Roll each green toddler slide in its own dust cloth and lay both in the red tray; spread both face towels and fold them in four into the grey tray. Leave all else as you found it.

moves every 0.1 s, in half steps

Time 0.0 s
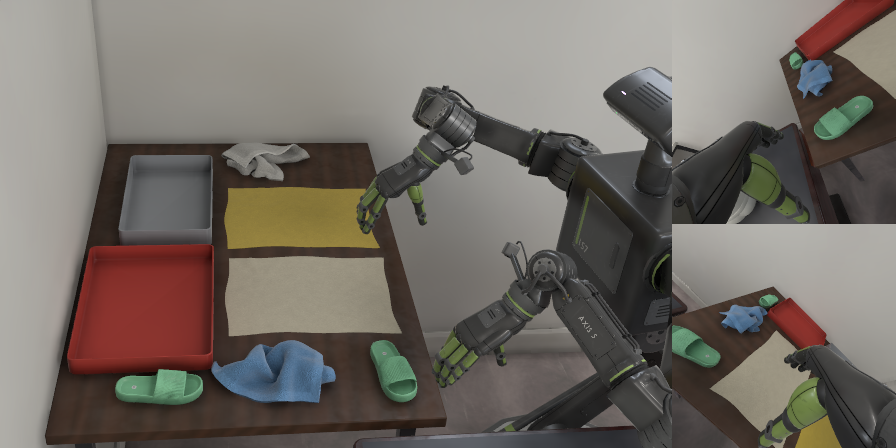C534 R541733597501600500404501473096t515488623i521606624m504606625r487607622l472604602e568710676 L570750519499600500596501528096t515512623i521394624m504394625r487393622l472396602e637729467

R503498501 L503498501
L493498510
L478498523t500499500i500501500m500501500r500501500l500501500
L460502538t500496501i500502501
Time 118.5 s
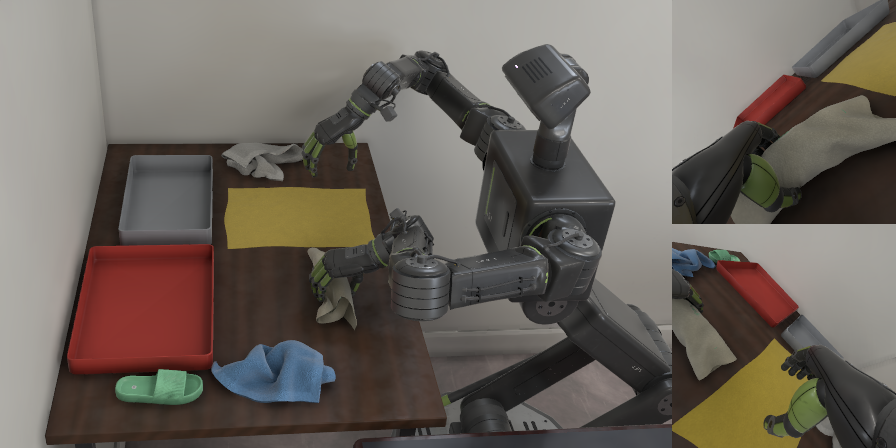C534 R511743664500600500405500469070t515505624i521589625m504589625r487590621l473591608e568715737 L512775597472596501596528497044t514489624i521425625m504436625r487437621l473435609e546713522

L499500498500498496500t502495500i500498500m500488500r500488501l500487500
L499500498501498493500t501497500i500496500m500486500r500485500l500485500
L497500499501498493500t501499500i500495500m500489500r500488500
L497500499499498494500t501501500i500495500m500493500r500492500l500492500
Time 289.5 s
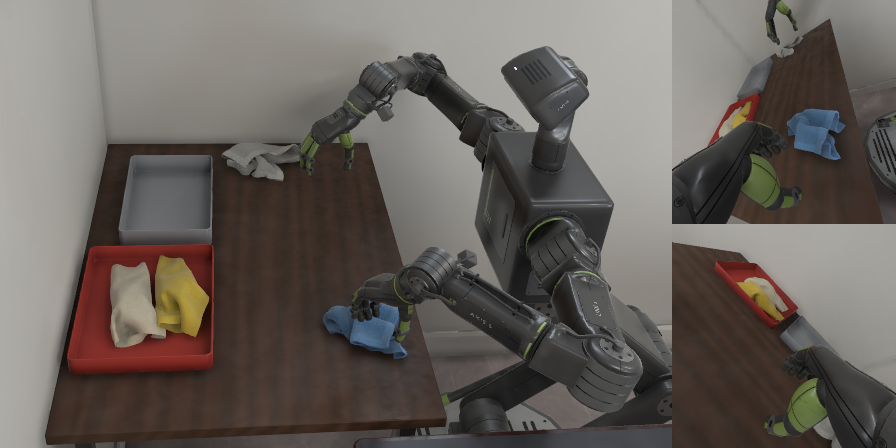C534 R509743663500600500405500469070t515505624i521589625m504589626r487590621l473591608e566716737 L536751545499600502559502419058t515490624i521417626m504417626r487416622l472414609e609715479

L513514514501530502500
L513514514501530502500
L512514517500530500500m500501500r500501500l500501500
L512514517500530500500
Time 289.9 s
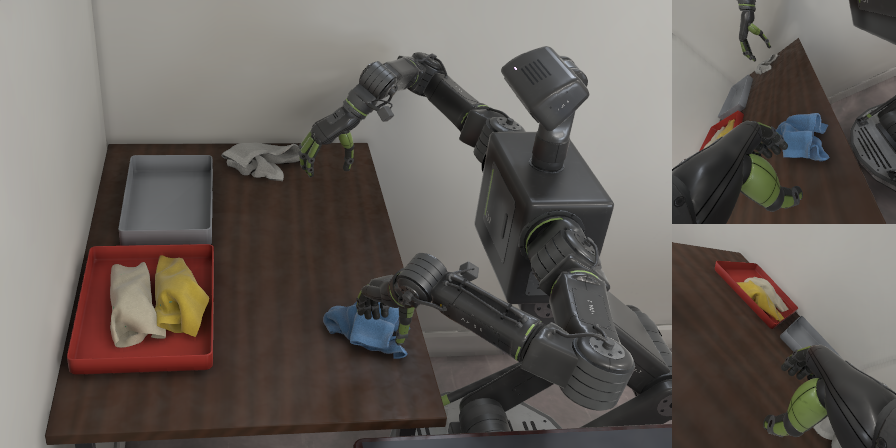C534 R509743663500600500405500469070t515505624i521589625m504589626r487590621l473591608e566716737 L539755548499600502536502407057t515489624i521417626m504417626r487416622l472415609e606714480

L511516515501530502500t500499500i500501500
L511516515503530501500
L512516517502530499500t500497500m500501500r500501500l500501500
L512516517500530500500t500499500
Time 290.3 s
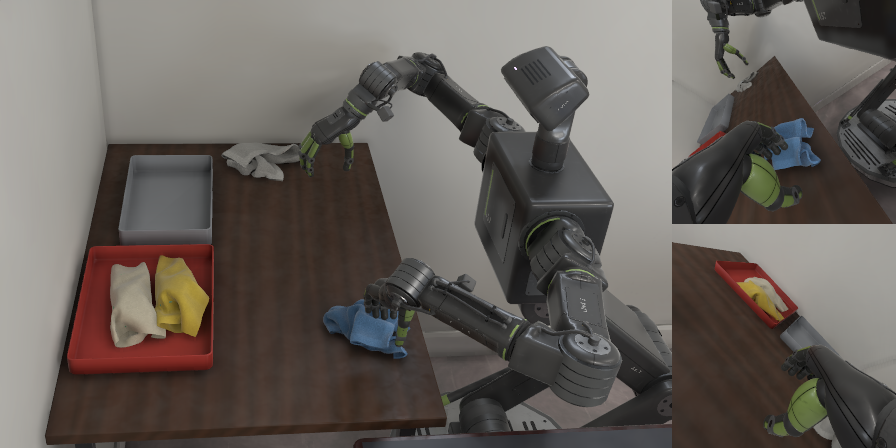C534 R509743663500600500405500469070t515505624i521589625m504589626r487590621l473591608e566716737 L541759552500600504513504401055t515488624i521418626m504418626r487417622l472416609e602714481

L513516518500530500500t500497500i500501500m500502500r500501500
L515516519500530500500t499500500m500501500
L515518517500530500500r500501500e473488508
L512520517500530500500t500501500
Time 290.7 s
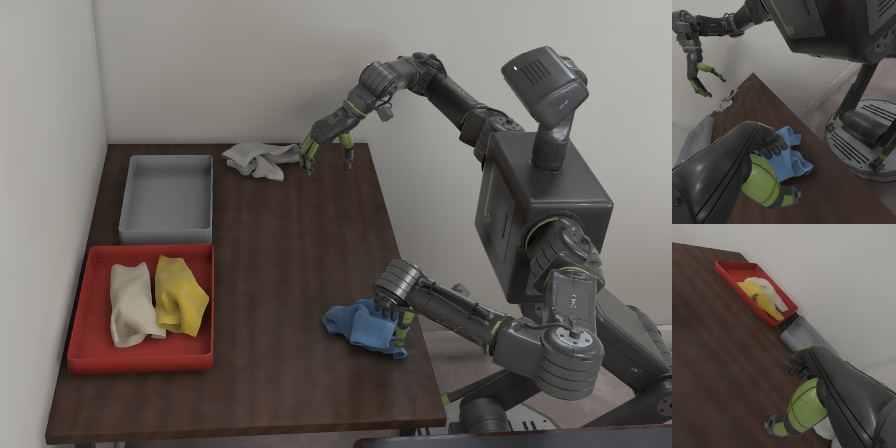C534 R509743663500600500405500469070t515505624i521589625m504589626r487590621l473591608e566716737 L544763556501600503490503401053t515487624i521419626m504419626r487418622l472416609e596712482

L509520516501530502500t501500500i500501500r500501500l500501500
L508522512501530502500t500499500
L506522508500526500500m500501500r500501500
L503524503500516500500
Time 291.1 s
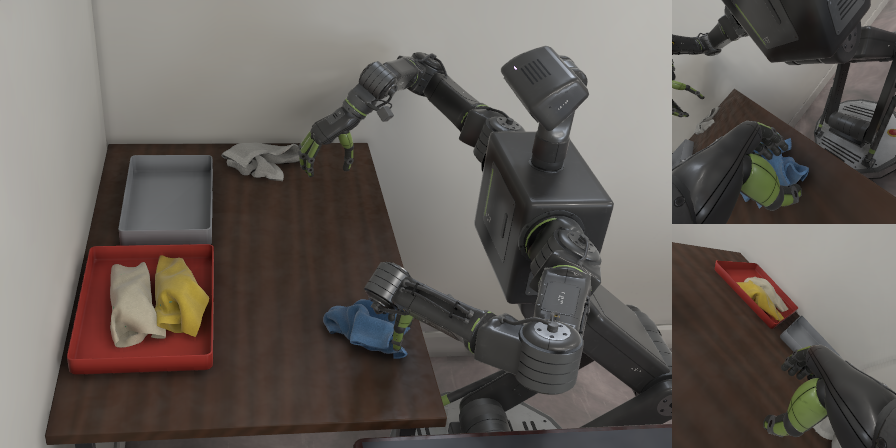C534 R509743663500600500405500469070t515505624i521589625m504589626r487590621l473591608e566716737 L546768558501600503470504405052t515487624i521419626m504419626r487419622l472417609e589712484

L502524499500508500500i500501500r500501500
L502526499
L501526502l500501500
L502526499
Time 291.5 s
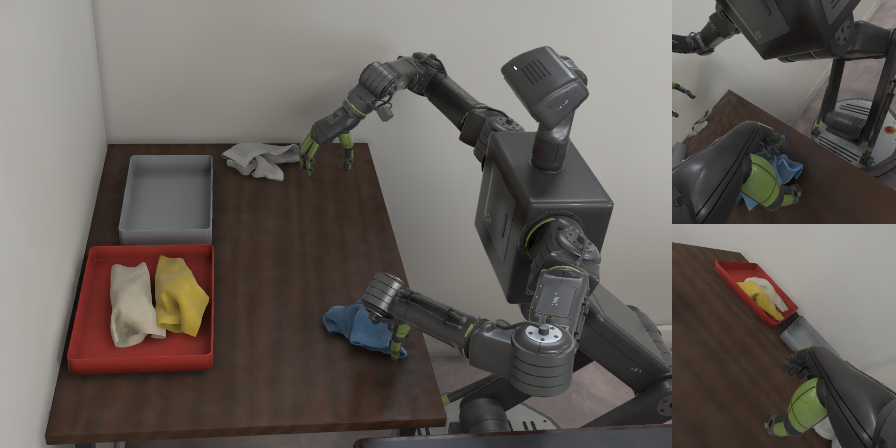C534 R509743663500600500405500469070t515505624i521589625m504589626r487590621l473591608e566716737 L546774558501600503467504406051t515486624i521420626m504420626r487420622l472418609e587714484

L502524499
L500518500
L500512500
hold
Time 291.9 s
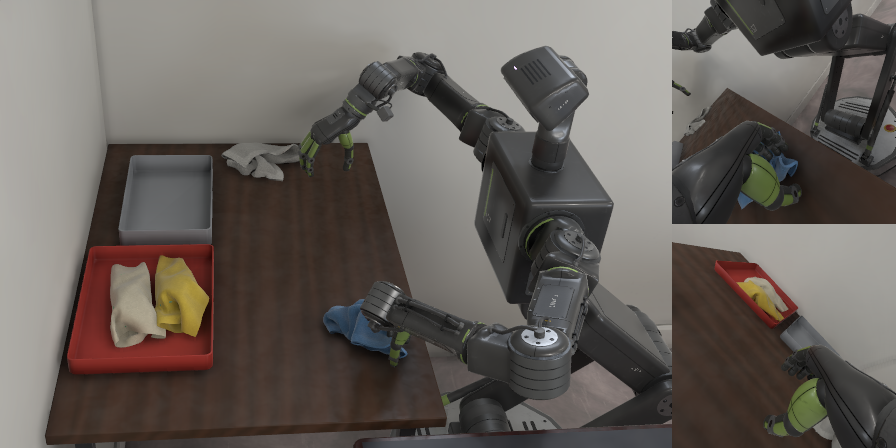C534 R509743663500600500405500469070t515505624i521589625m504589626r487590621l473591608e566716737 L545778558501600503467504406051t515486624i521420626m504420626r487420622l472418609e586715484

hold
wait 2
Lt500498500i500501500m500501500r500506500l500506500
Lt500493499i500504499m500503499
L504498498t500498500i500502500m500501500r500505500
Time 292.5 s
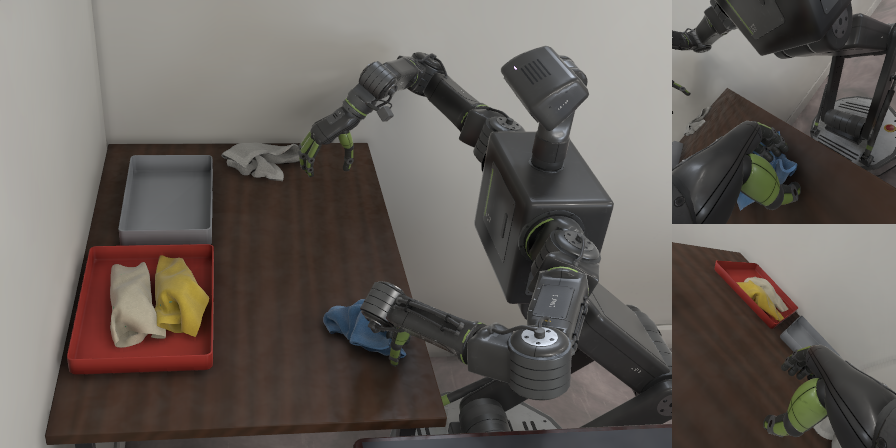C534 R509743663500600500405500469070t515505624i521589625m504589626r487590621l473591608e566716737 L546778558501600503468504405048t515484624i521422625m504421626r487424622l472423609e587715484

Lt501490499i500506499m500504499r500504500l500502500
L504500500t500499500i500501500m500501500
Lt501491499i500505500m500503500l500502500
Lt500501500i500499500m500500501r500502500
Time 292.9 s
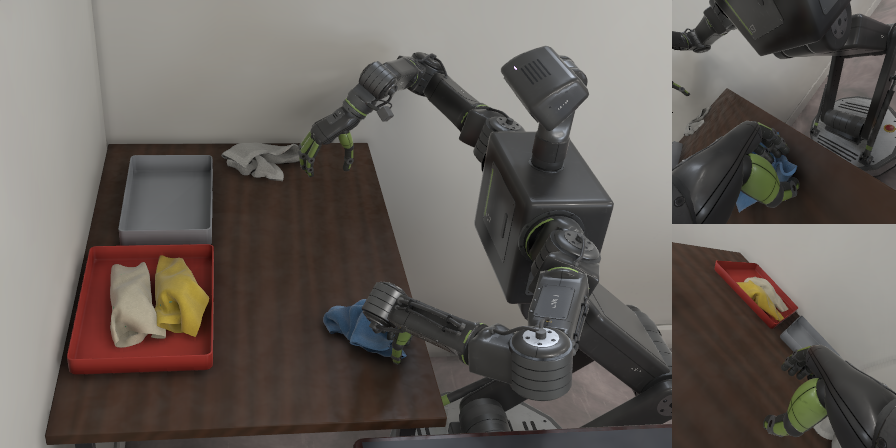C534 R509743663500600500405500469070t515505624i521589625m504589626r487590621l473591608e566716737 L546778558501600503467504405038t515478624i521426625m504424625r487427622l472425609e587716484

L504498498t500493499i500504500m500502500l501502500
Lt501486497i500508499m500505499r500503500l501503500
Lt501483496i500510498m500506498
L502500499t500490498i500506499m500505499r500503500l500503500
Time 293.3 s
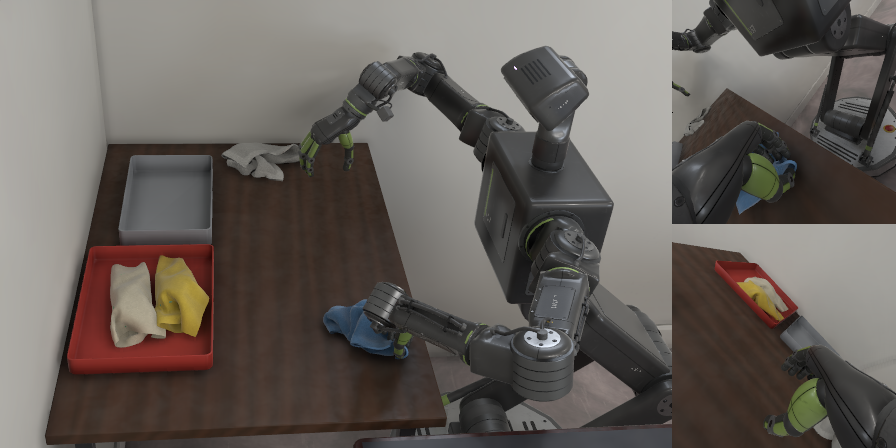C534 R509743663500600500405500469070t515505624i521589625m504589626r487590621l473591608e566716737 L546778558501600503468504405019t516465621i521434624m504428624r487430622l473428609e587716484

Lt499500501r500504500l500504500
Lt499505502i500499501m500501501r500504500l500504500
Lt499506502m500501501r500504500l500504500
Lt500505502i500499501r500503500
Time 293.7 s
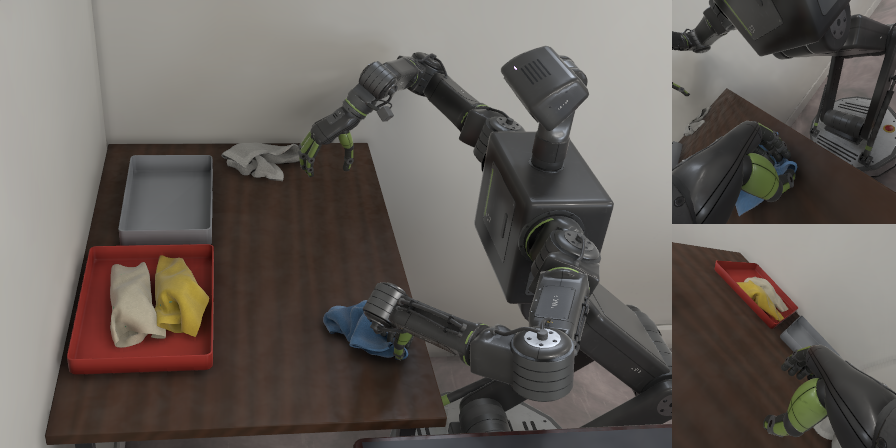C534 R509743663500600500405500469070t515505624i521589625m504589626r487590621l473591608e566716737 L547778558501600503468504405018t515466622i521435624m504431625r487434622l473433609e588716484

hold
Lt500504501i500498500m500499500r500499500l500498500
Lt500507500i500496500m500498500r500495500l500494500
Lt500508500i500495500m500498500r500493500l500493500
Lr500494500
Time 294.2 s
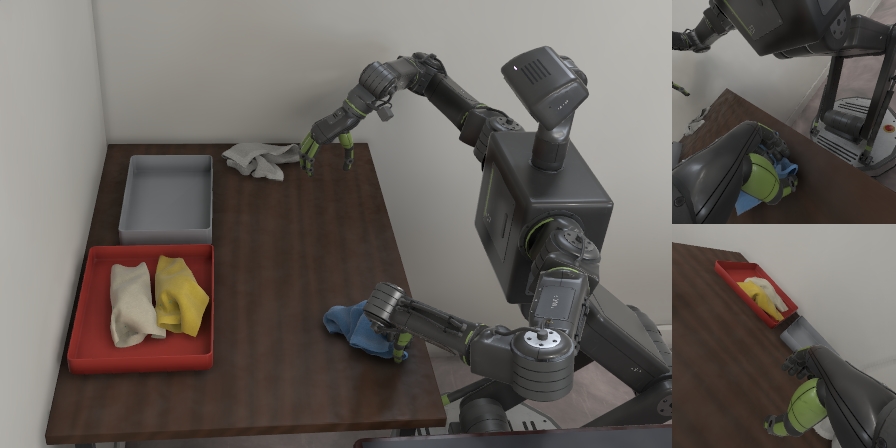C534 R509743663500600500405500469070t515505624i521589625m504589626r487590621l473591608e566716737 L547778558501600503468504405029t515475624i521430625m504430625r487431622l473429609e588716484

Lm500499500r500495500
Lt500499500r500504500l500505500
Lt500491499i500504500m500502500
Lt501482497i500508499m500505499r500505500
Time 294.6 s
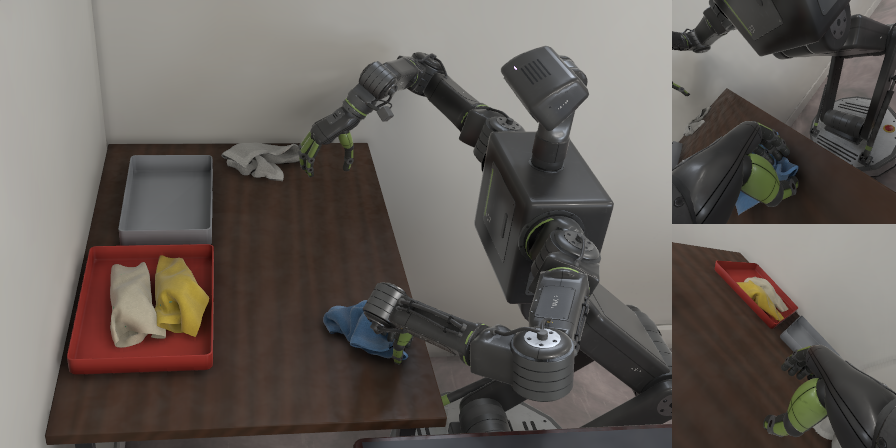C534 R509743663500600500405500469070t515505624i521589625m504589626r487590621l473591608e566716737 L547778558501600503468504405030t515474624i521430625m504429625r487432622l472431609e588716484

Lt502477493i500511497m500506498
Lt502480493i500511497m500507498r500503500l500502500
Lt501491497i500506499r500504500l500503500
Lt500495499i500506499m500504500r500504500l500503500
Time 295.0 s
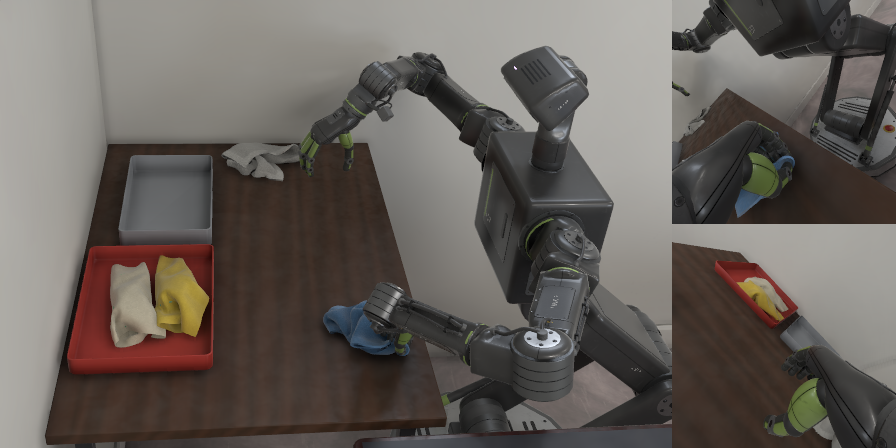C534 R509743663500600500405500469070t515505624i521589625m504589626r487590621l473591608e566716737 L547778558501600503468504405003t517456619i521439623m504437623r487435622l472434610e588716484

Lm500503500r500504500l500503500
Lt501492497i499508498m500504500r500504500l500504500
Lr500504500
Lt501487495i499511497m500505499
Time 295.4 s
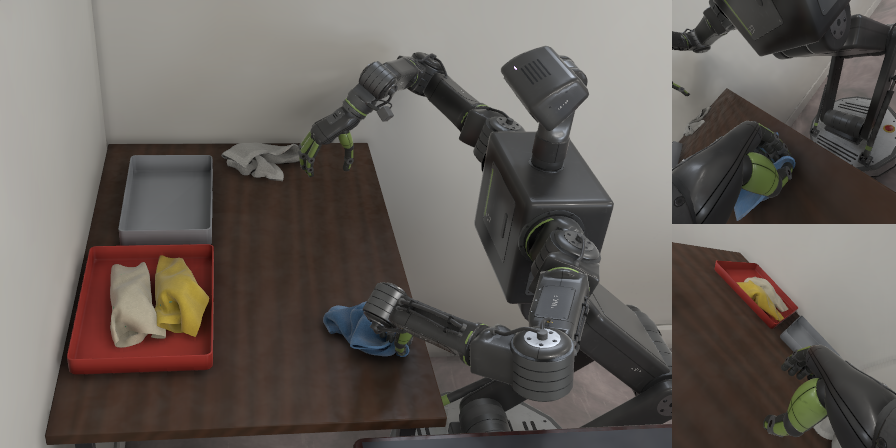C534 R509743663500600500405500469070t515505624i521589625m504589626r487590621l473591608e566716737 L547778558501600503468504405002t517456620i521439624m504439624r487438622l472437610e587716484

Lt502484493i500512496m500506498r500503500l500502500
Lt502480491i500514495m501507498
Lt502479489i500516494m501508497r500503499l500502500
Lt502479489l500502500
Lt502478489i499517494m500509497r500503500l500502500
hold
Lt502478488i498517493r500502500l500501500
Lt502477488i498518493m500510496r500503499l500502500
hold
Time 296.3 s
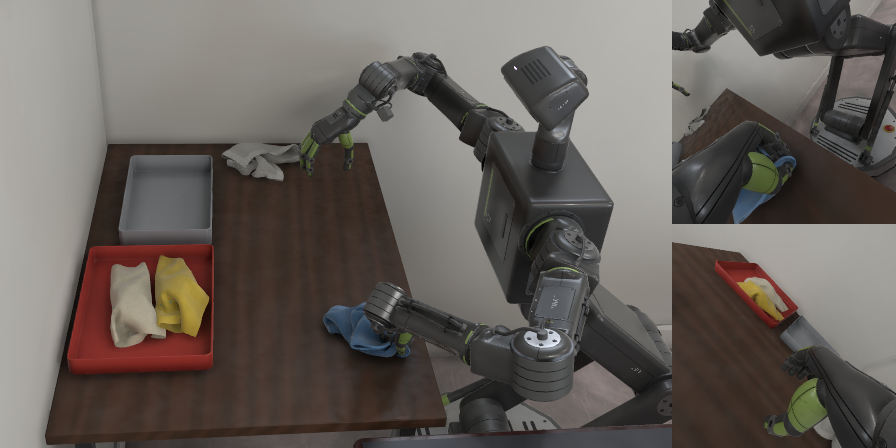C534 R509743663500600500405500469070t515505624i521589625m504589626r487590621l473591608e566716737 L547778558501600503468504405000t517455621i522440625m504441625r487444622l472443610e587716484

Lm501510496
Lt502476488i498519493l501501500
Lt502476487
Lm501510496r501502500l500501500
Lt502475487i497520492
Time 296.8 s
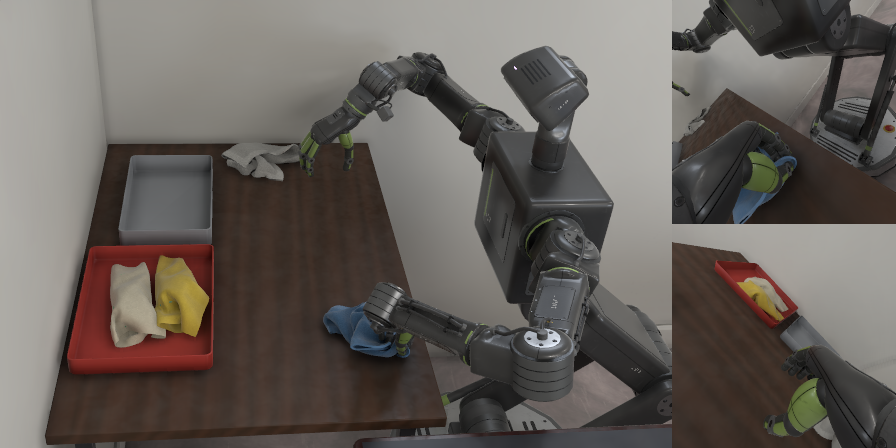C534 R509743663500600500405500469070t515505624i521589625m504589626r487590621l473591608e566716737 L546778558501600503468504405000t518455621i523440626m505441625r487446622l472445610e587716484

hold
Lm500511495l500501500
Lt502475486r500501500
L498490496500496500500i499521491
L496478491500492500500e514488496
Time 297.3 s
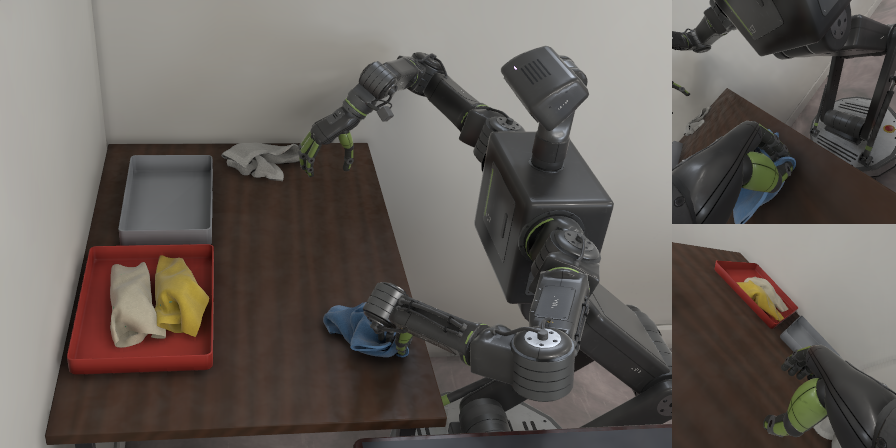C534 R509743663500600500405500469070t515505624i521589625m504589626r487590621l473591608e566716737 L546777557501600503469504405000t516454622i519440626m504441625r488447622l472446610e588716484

L492464484500488500500r500501500
L487454477500484500500
L484454474500482500500
L482462475500482500500
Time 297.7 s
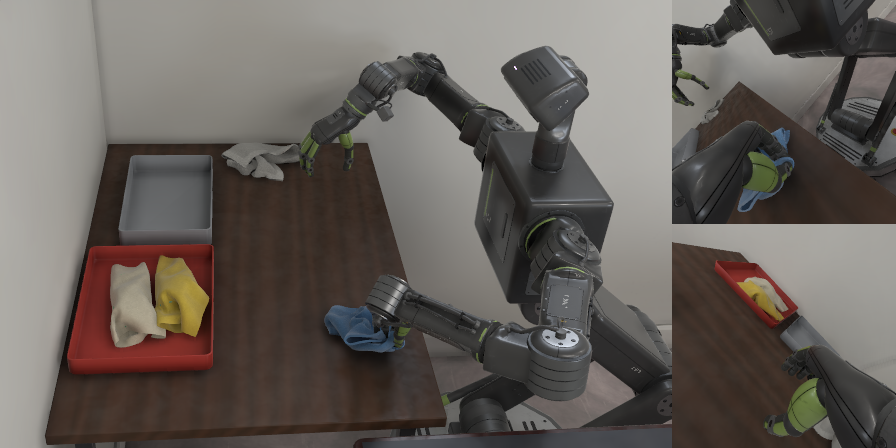C534 R509743663500600500405500469070t515505624i521589625m504589626r487590621l473591608e566716737 L544770554501600504478504403000t516454621i517440626m504441625r488447622l472446610e593714482

L479474474498480501500
L478480475497476499500
L474484477497474499500
L471486476498476501500
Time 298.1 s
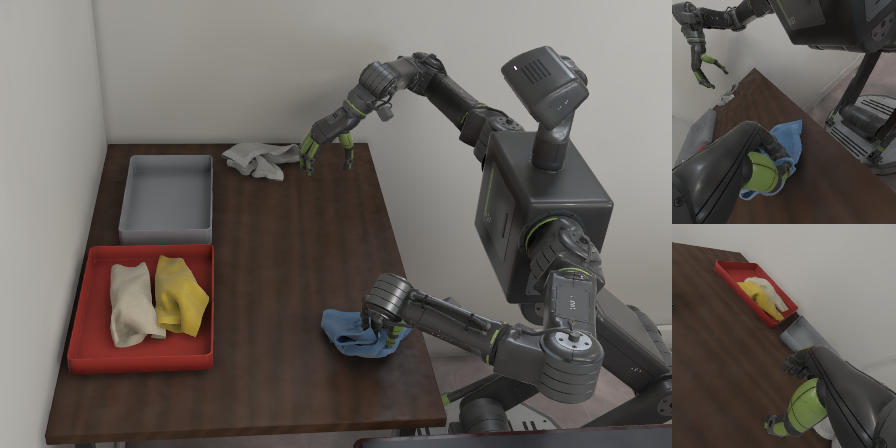C534 R509743663500600500405500469070t515505624i521589625m504589626r487590621l473591608e566716737 L538764547501600503497503400000t516454621i517440626m504441626r488447622l472446610e596714482

L470486474498476501500
L469486475498476501500
L465488476498476501500
L462490475498474501500e497488503
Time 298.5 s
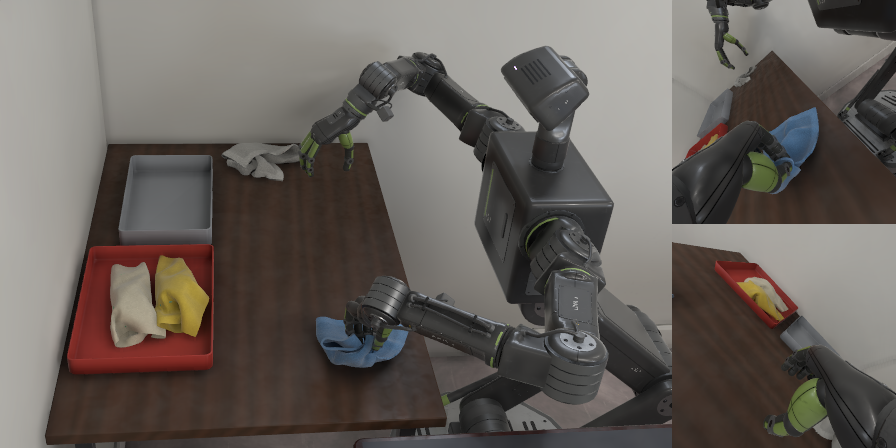C534 R509743663500600500405500469070t515505624i521589625m504589626r487590621l473591608e566716737 L532762543500600502513502401000t515454621i517440626m504441626r488447622l472446610e597713481

L460492474497474499500e495488503
L460492474497476499500e488496503
L456494476498476501500e488496503
L456496476498476501500e487490506
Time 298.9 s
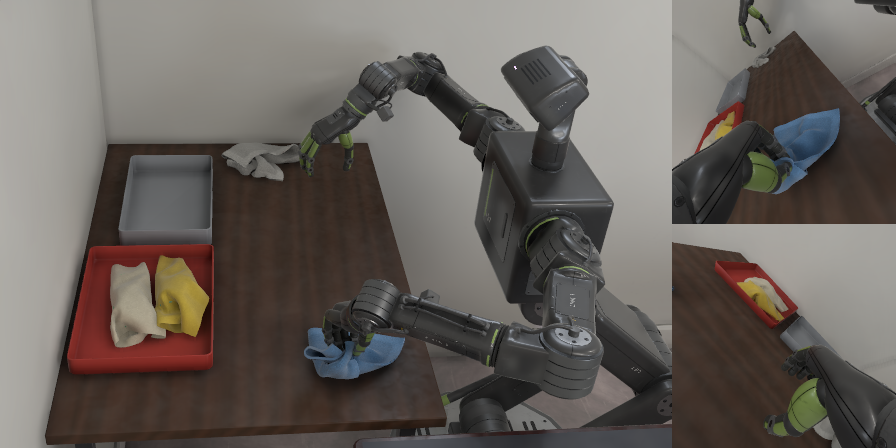C534 R509743663500600500405500469070t515505624i521589625m504589626r487590621l473591608e566716737 L522760536500600501533500406000t515454621i517440626m504441626r488447622l472446610e595712482

L462496480498480501500
L471496485498484501500
L485498491
L495498498
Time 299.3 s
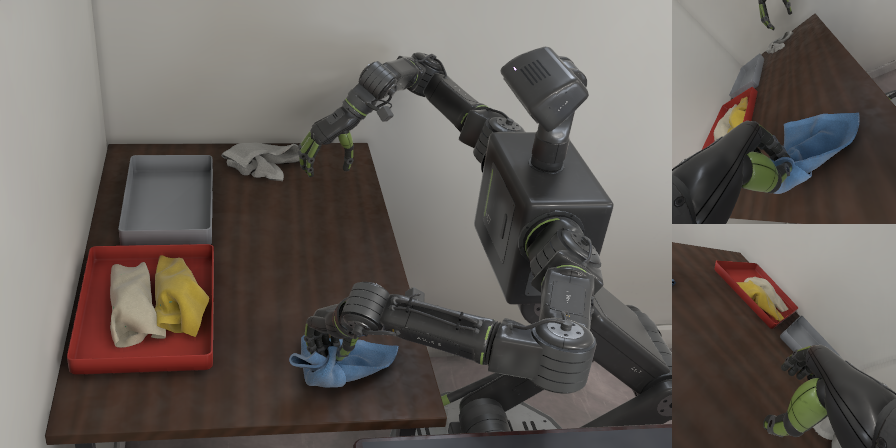C534 R509743663500600500405500469070t515505624i521589625m504589626r487590621l473591608e566716737 L515760533500600500544500410000t515454621i517440625m504441626r488447622l472446610e593710483

L500498500
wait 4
L503498501
hold
hold
R510500484e494490496 Le499494498
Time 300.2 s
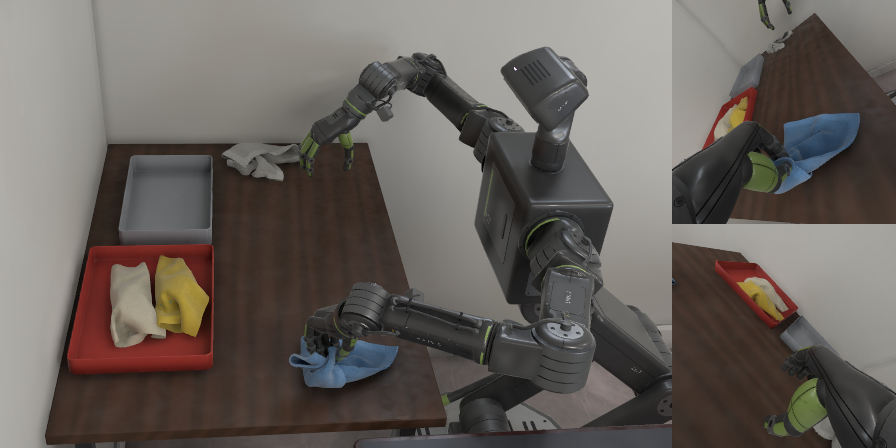C534 R509743663500600500405500469070t515505624i521589625m504589626r487590621l473591608e566716737 L515760533500600500544500410000t515454621i517440625m504441626r488447622l472446610e593710483

R519500465
R526502442499498503500
R533506428m500499500
R537506422500496500500
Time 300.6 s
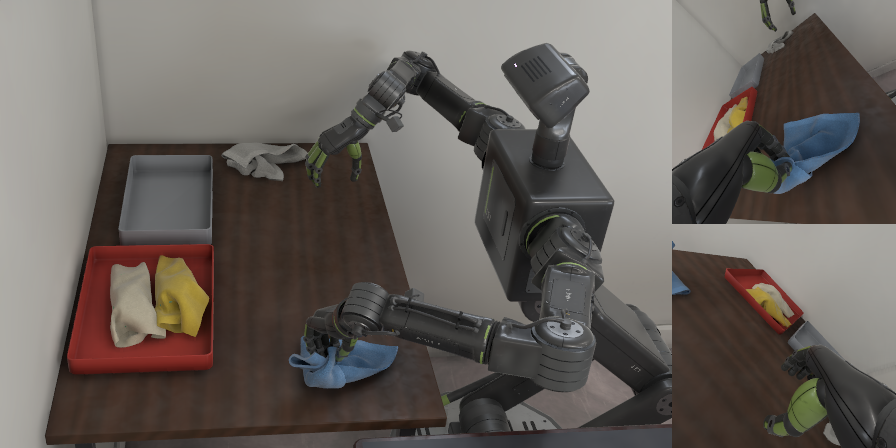C534 R514744652499600500405499468069t515505624i521589625m504589626r487590621l473591608e558713732 L515760533500600500544500410000t515454621i517440625m504441626r488447622l472446610e593710483

R535508422500496500500i500499500r500499500l500499500
R534510421499498503500e439476440
R532510421499498503500t500502500
R532510421t500501500l500499500
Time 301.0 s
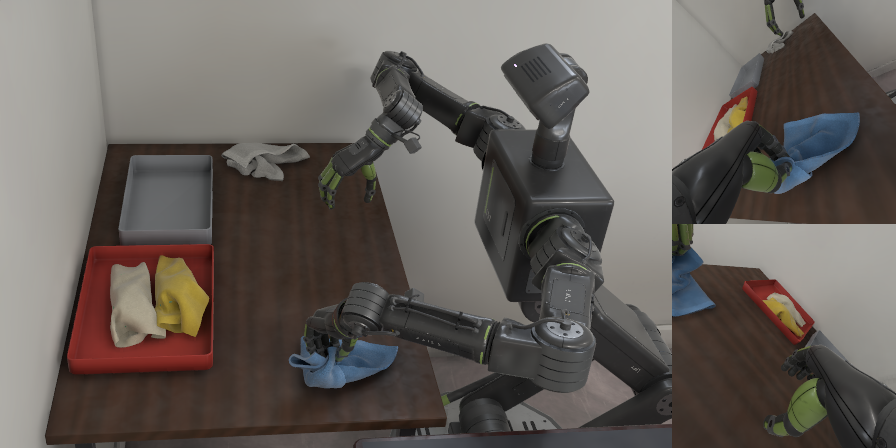C534 R521746634498600500406498466069t515505624i521588625m504588626r487589621l473590609e545709719 L515760533500600500544500410000t515454621i517440625m504441626r488447622l472446610e593710483

R531512424498496501500t500501500i500499500l500500501
R530514422l500499501
R530514422498498501500t500501500r500499500l500501500
R530514422498498501500m500499500
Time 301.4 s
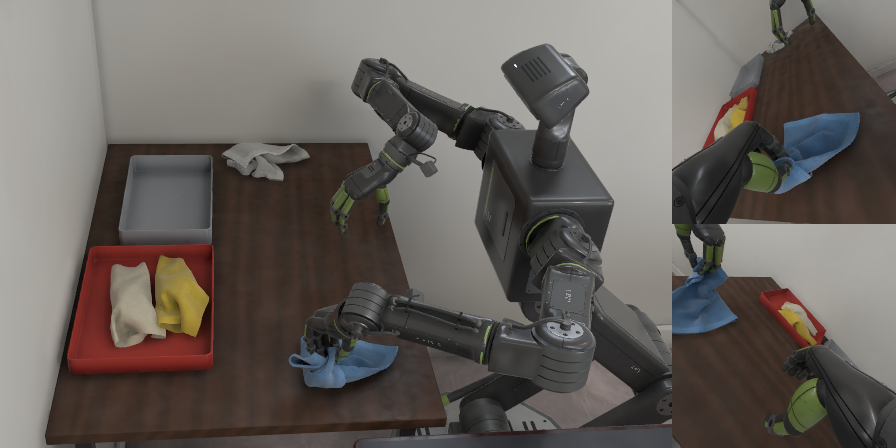C534 R528749617497600499407497464067t515506624i521587625m504588626r487589621l472590609e533706701 L515760533500600500544500410000t515454621i517440625m504441626r488447622l472446610e593710483

R528514426498496501500
R525514425499496503500l500501500
R523516421 L502496504
R525518416498498501500
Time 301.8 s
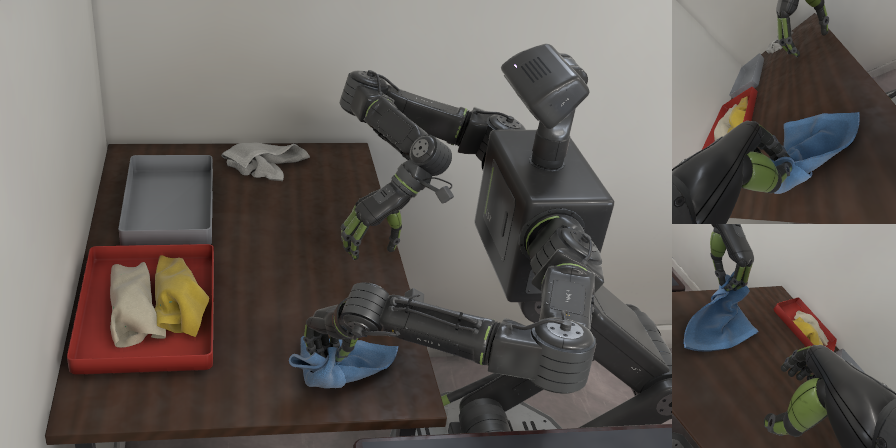C534 R533753599496600499408496462066t515506624i521587625m504588626r487588621l473590609e527705680 L515760533500600500544500410000t515454621i517440625m504441626r488447622l472446610e593710483

R526520409
R525522407498498501500
R525522405
R524524410499498503500
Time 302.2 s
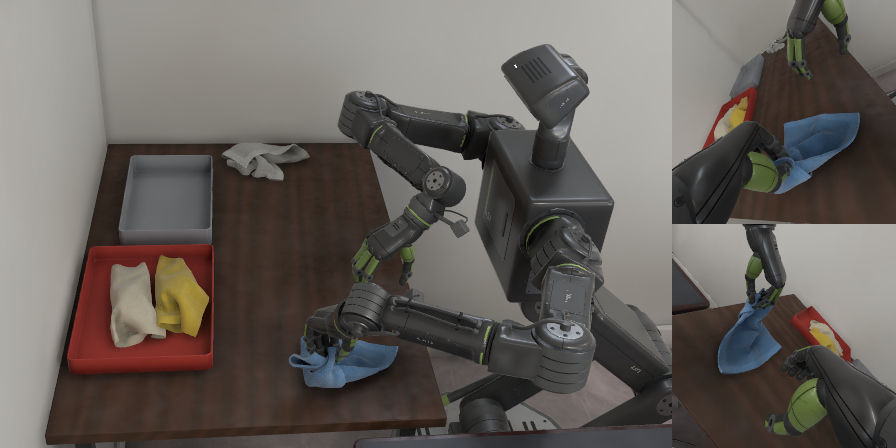C534 R538757581496600499408496461066t515506624i521587625m504588626r487588621l473590609e526707656 L515760533500600500544500410000t515454621i517440625m504441626r488447622l472446610e593710483

R522526417
R518530430498496501500
R514530445
R509528467
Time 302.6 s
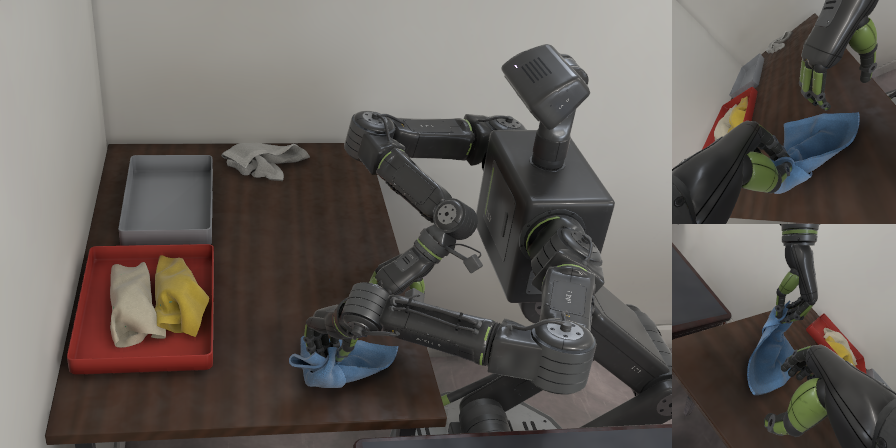C534 R542765562495600499409495459066t515506624i521587625m504588626r487588621l473590609e530710640 L515760533500600500544500410000t515454621i517440625m504441626r488447622l472446610e592709483

R505530482
R503532492e500538487
R501532493e499552489
R502536495e498560492
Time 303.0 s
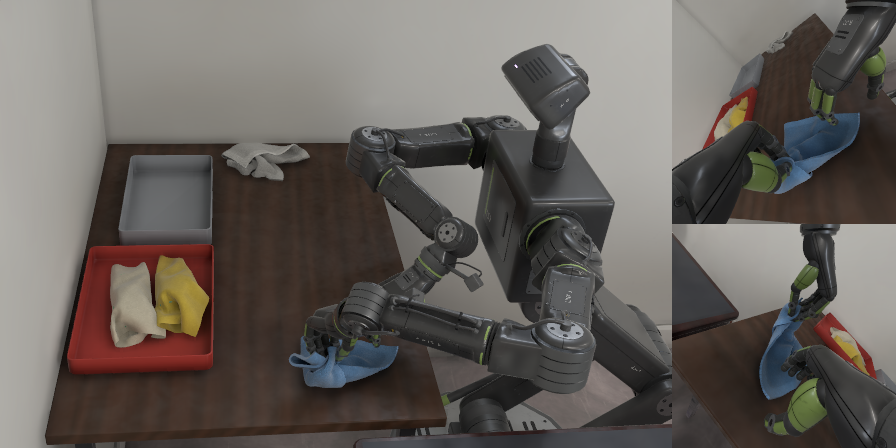C534 R542772559495600498409495459066t515506624i521587625m504588626r487588621l473590609e530717637 L515760533500600500544500410000t515454621i517440625m504441626r488447622l472446610e592710483

R503536497e500556496
R502530499e500546500
R501522502e502536499
R501506502e502518499
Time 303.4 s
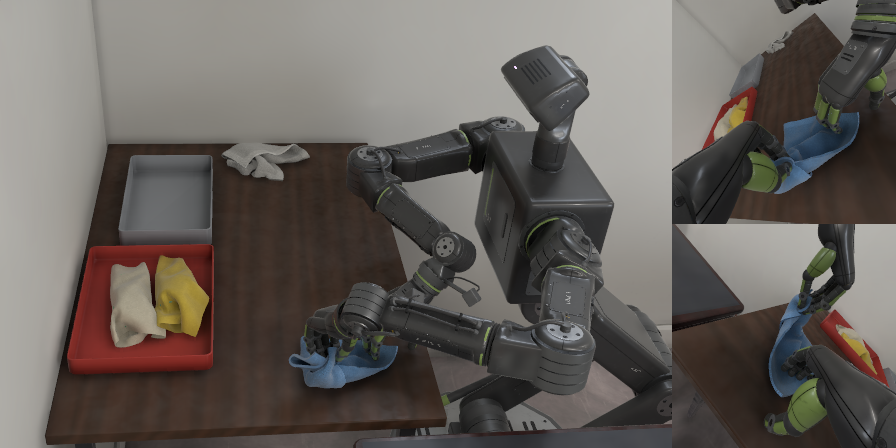C534 R543779558495600498409495459066t515506624i521587625m504588626r487588621l473590609e530727637 L515760533500600500544500410000t515454621i517440625m504441626r488447622l472446610e593710483

R502502504
hold
hold
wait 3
R500498504
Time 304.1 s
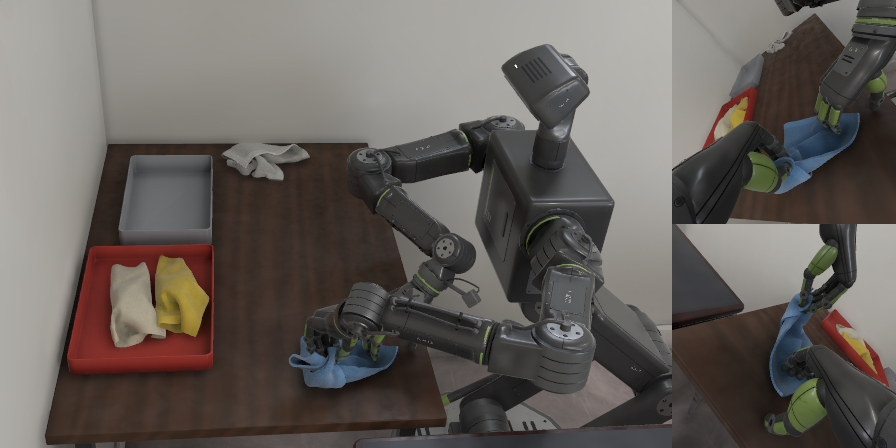C534 R543780558495600498409495459066t515506624i521587625m504588626r487588621l473590609e530728637 L515760533500600500544500410000t515454621i517440625m504441626r488447622l472446610e592709483

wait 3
Rt500501500i500499500m500499500r500499500l500499500
hold
Rt500504500i500498500r500497500l500497500
R501500502t500512500i500494500m500497500
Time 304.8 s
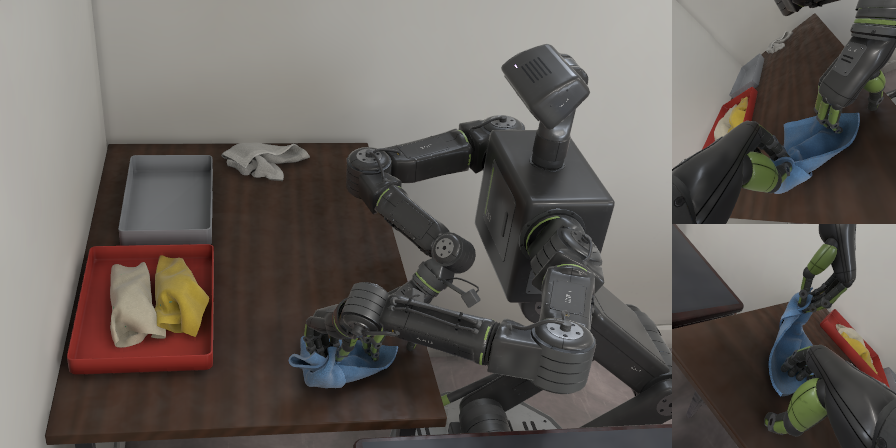C534 R542780558495600498409495459063t515509624i521586625m504587626r487586621l473587609e530728637 L515760533500600500544500410000t515454621i517440625m504441626r488447622l472446610e592709483

Rt500504500i500498500m500498500
Rt500498500m500498500
Rt500499500i500499500r500496500l500497500
R501498502t500499500m500497500r500498500l500498500
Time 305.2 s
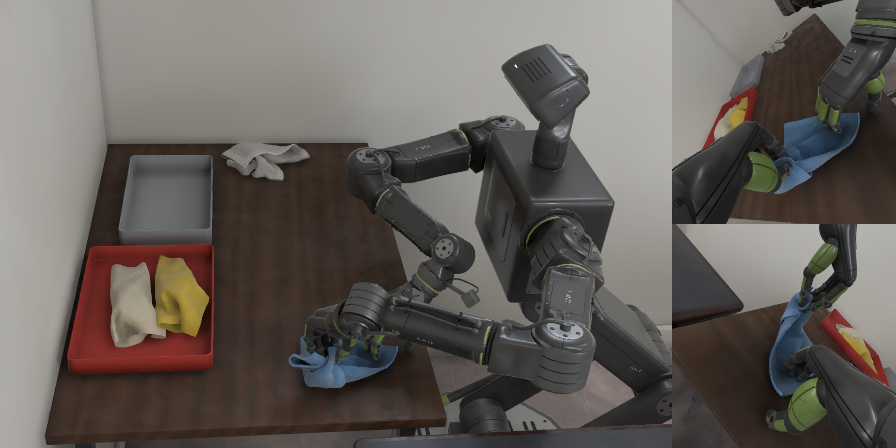C534 R542780558495600498409495459058t515511624i521584625m504585626r487584621l473586609e530728637 L515760533500600500544500410000t515454621i517440625m504441626r488447622l472446610e592709483

R500498500t500502500i500497500m500495500r500497500l500497500
Rt500506500i500497500m500498500r500495500l500496500
Rt501515498i500492499m500497499l500495500
R501500502t501520497i500489499m500495499r500495500l500496500
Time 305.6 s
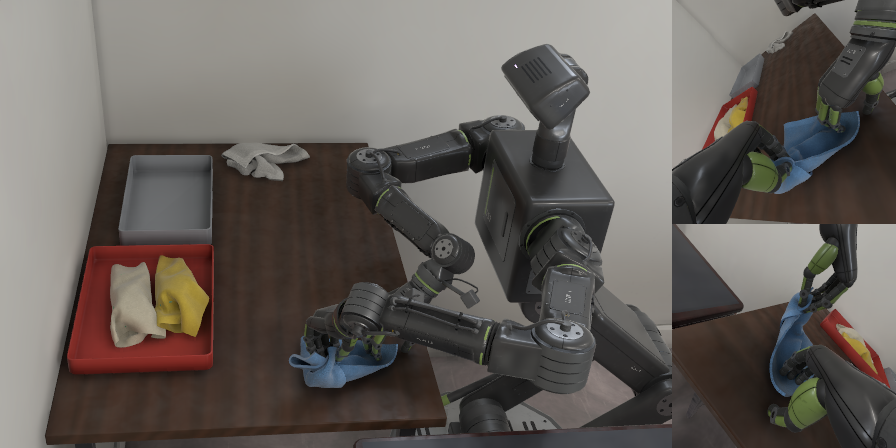C534 R542780558495600498409495459042t516522624i521577625m504580625r487578621l473580609e530728637 L515760533500600500544500410000t515454621i517440625m504441626r488447622l472446610e592709483

Rt500498500i500500501m500499500r500499500l500499500
Rt499490502i500504501m500499501r500501500l500501500
hold
R501498502i500503500m500499500
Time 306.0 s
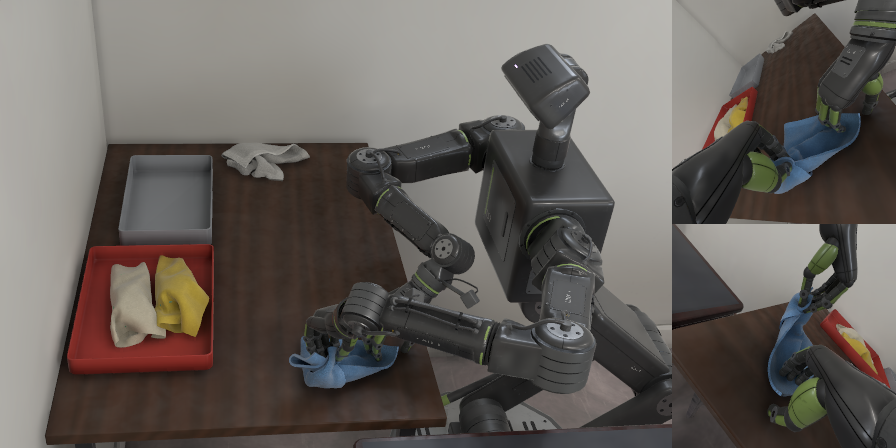C534 R542780558495600498409495459046t515518625i521578626m504578626r487578621l473580609e530728637 L515760533500600500544500410000t515454621i517440625m504441626r488447622l472446610e592709483

Rt500498500i500499500m500497500r500498500l500499500
Ri500498500
Rt500502500i500496500m500496500r500497500l500497500
Rt500507499m500499499r500495500l500494500
R501500502t501514498i500494499m500497499r500495500
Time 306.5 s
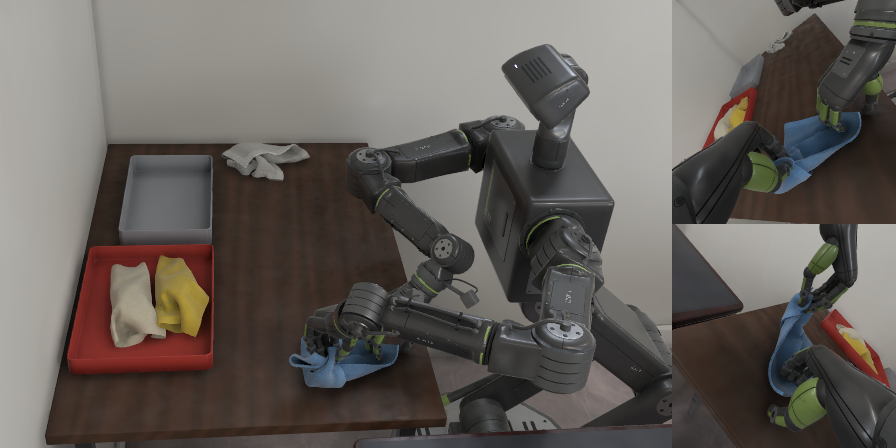C534 R542780558495600498409495459041t515519624i521575626m504575625r487575621l473576609e530728637 L515760533500600500544500410000t515454621i517440625m504441626r488447622l472446610e592709483

Rt502523494i500489497m500494498r500495500l500496500
Rt502523493i500487497m500492498l500497500
Rt499490502i500502501m500499501r500501500l500501500
Rt498486504r500499500l500499500
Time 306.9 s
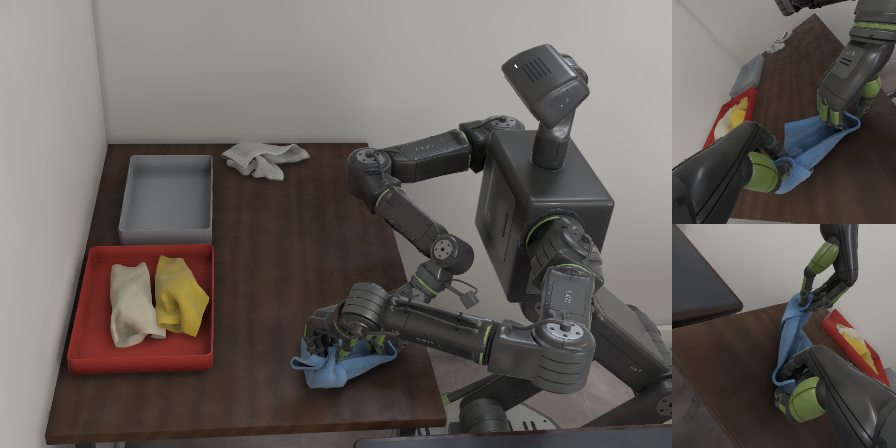C534 R542780558495600498409495459013t517539620i521565624m504569624r487570621l473572609e530728637 L515760533500600500544500410000t515454621i517440625m504441626r488447622l472446610e592709483

R501496502t499491503i500504501m500502501r500496500l500496500
R500498500t500506500i500497500m500499500
Rt501514497i500493499m500497499
Rt500499500i500501500m500499500r500498500l500498500
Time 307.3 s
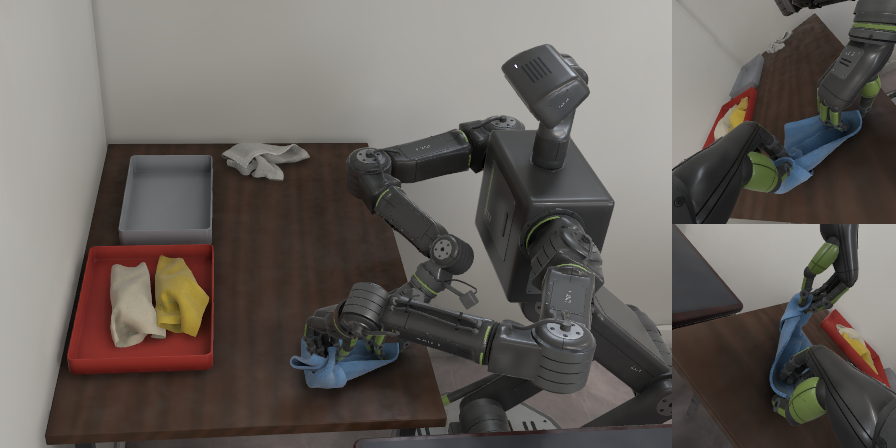C534 R542780558495600498409495459019t516535623i521567625m504570625r487567621l472569609e530728637 L515760533500600500544500410000t515454621i517440625m504441626r488447622l472446610e592709483

Rt500502500i500498500m500497500r500497500l500497500
Rt500506498i500495499m500496499
R501498502t501515495i500491498m500495499
Rt502516494i500490497m500494498r500499500l500498500
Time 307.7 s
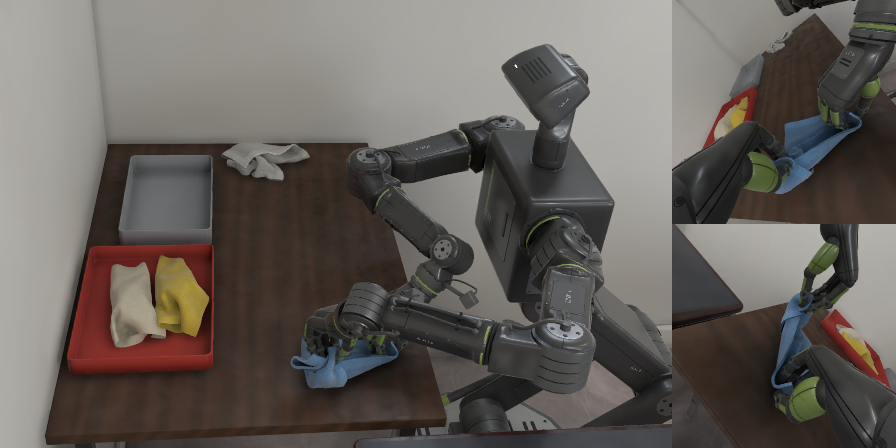C534 R542780558495600498409495459011t516539621i521563624m504567624r487564621l472566609e530728637 L515760533500600500544500410000t515454621i517440625m504441626r488447622l472446610e592709483

Rr500498500
Rt502511495i499491497m500495499l500498500
R501498502t502513494i499490497m501496499r500498500l500498500
Rt502515493i499488496m501496499r500498500
